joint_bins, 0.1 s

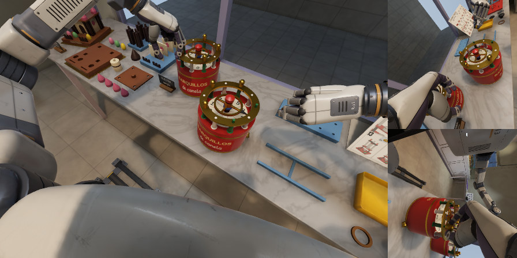R joints 96 76 -90 128 128 -45 -98, 430 -150 240, 59 39 -71, -53 85 3, 7, tips 15 31 124, 16 60 125, 6 45 63, -10 42 56, -22 42 51. L joints 85 55 -64 96 105 -79 -23, 547 217 272, 0 0 -100, -42 91 0, 37, tips 15 -21 124, 24 -73 126, 6 -73 125, -10 -40 66, -21 -39 59. Torso joints 631. Camera 117 18 549, 53 14 -84, 26 -97 0

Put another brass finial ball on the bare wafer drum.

111 118 137 127 146 132 87 0 128 128 128 128 128 128 128 128 128 128 128 128 128 128 128 128 128 128 128 128 128 128 97 128 128 128 128 128 128 128 128 128 128 128 128 128 128 128 128
